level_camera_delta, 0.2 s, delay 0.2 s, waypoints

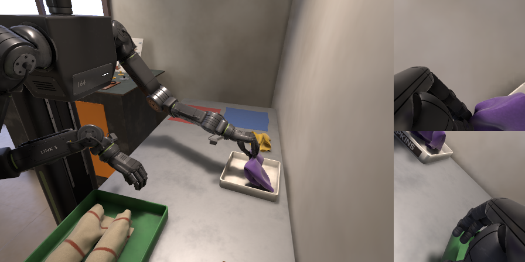R -184 492 548, 14 99 -4, 96 -14 -25, 30, tips 12 18 104, 18 61 105, 4 61 105, -11 61 102, -23 63 91. L 229 470 688, 51 84 -19, -79 54 30, 0, tips 11 -27 105, 17 -39 105, 5 -40 106, -11 -39 103, -23 -40 92. Base. Camera 1383, 1 48 88, 100 -3 0

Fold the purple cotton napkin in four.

R499500500499500499501t500500500i500500500m500501500r500500500 L470530510499501497500t504473489i500513494m500508496r500501500l500499500 B501500500
